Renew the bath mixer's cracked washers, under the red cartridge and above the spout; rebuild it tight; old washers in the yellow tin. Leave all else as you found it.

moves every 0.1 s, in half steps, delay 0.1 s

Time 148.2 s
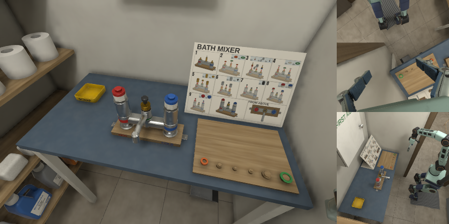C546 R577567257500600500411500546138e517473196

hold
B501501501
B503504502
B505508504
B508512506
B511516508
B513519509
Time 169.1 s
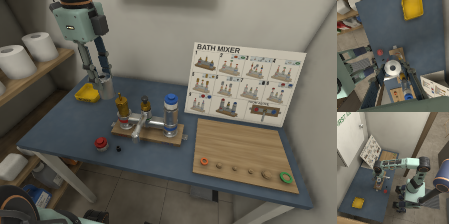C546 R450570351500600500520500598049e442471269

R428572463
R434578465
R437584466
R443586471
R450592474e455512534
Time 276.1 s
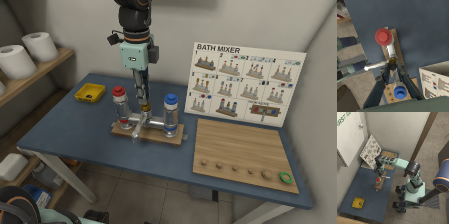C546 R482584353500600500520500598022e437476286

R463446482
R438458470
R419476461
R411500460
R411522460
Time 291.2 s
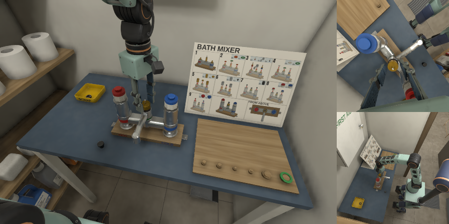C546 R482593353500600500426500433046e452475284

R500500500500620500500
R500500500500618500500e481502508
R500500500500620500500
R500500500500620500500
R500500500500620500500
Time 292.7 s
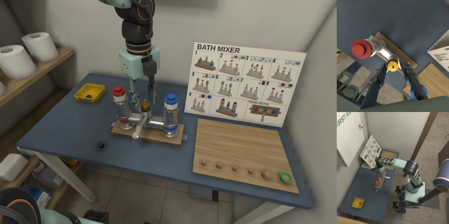C546 R482593352499600500579500562046e437478291

R500500500
hold
R500500500500500500460
R500500500500500500460
R500500500500500500460
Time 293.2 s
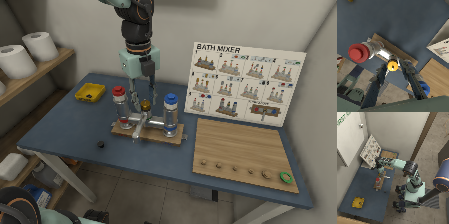C546 R482593353500600500580500560036e436478291

R500500500500500500464
hold
hold
R500500500500492500500
R500500500500450500500
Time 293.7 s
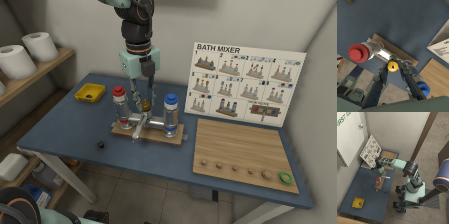C546 R482593353500600500579500562033e437478291

R500500500501404502500
R500500500501386502500
R500500500500382500500
R500500500500380500500
R500500500501380502500
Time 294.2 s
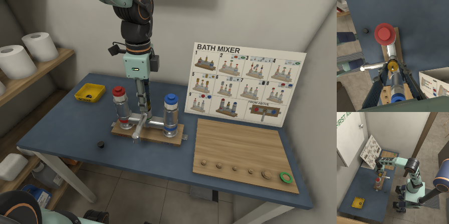C546 R482593353500600500489500599033e443476288

R500500500501380502500
R500500500500382500500
R500500500500382500500e511500495
R500500500501380502500
R500500500500378500500
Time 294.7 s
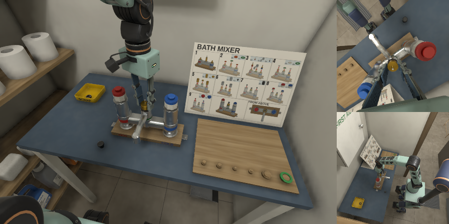C546 R482593352500600500406500533033e448475286

R500500500498380501500
R500500500498380501500
R500500500498380501500
R500500500501380502500
R500500500500380503500
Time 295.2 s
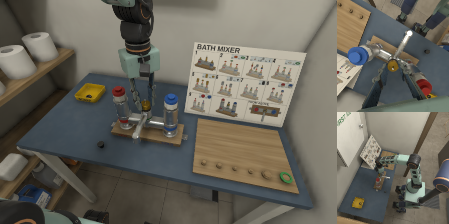C546 R482593352500600500429501429033e452475284

R500500500498380501500
R500500500500380500500
R500500500500380500500
R500500500500386500500
R500500500500432500500
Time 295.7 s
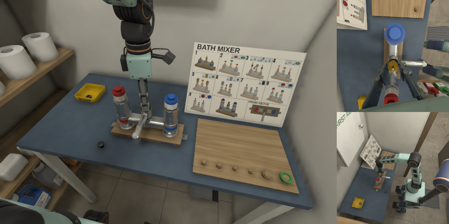C546 R482592353500600501531501405033e455475283

R500500500500476500500
hold
hold
R500500500500520500513
R500500500500546500500
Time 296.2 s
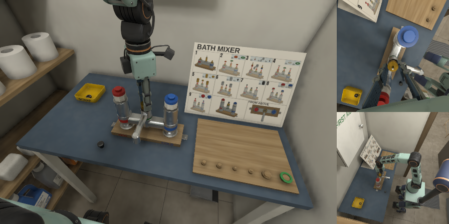C546 R482592353500600501536501407035e455475283

R500500500500578500500
R500500500500604500500
R498500501500616500500e482502510
R500500500500618500500
R500500500500618500500
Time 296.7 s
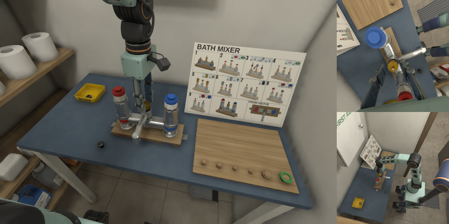C546 R482592353500600501447501415046e452475284

R502500499498622501500
R500500500498618501500
R500500500499618498500
R500500500499620498500
R500500500500620500500
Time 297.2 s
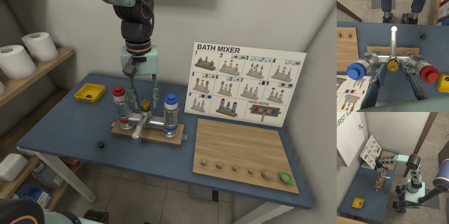C546 R482592352500600500401500511046e449475286

R501500502502620499500
R500500500502620499500e479504508
R500500500500620500500
R500500500500620500500
R500500500500618500500
